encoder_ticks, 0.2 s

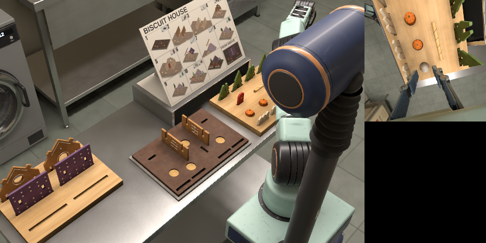R joints 48 72 -30 37 30 75 24, 410 -583 83, 0 -1 -100, 100 0 0, 46. Torso joints 412. Base. Camera -289 714 1196, 51 -50 -70, -71 -71 0
2591,2866,1704,2471,2386,2904,2320,46,412,0,0,2048

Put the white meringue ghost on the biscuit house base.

2591,2883,1709,2478,2388,2879,2317,46,412,0,0,2048
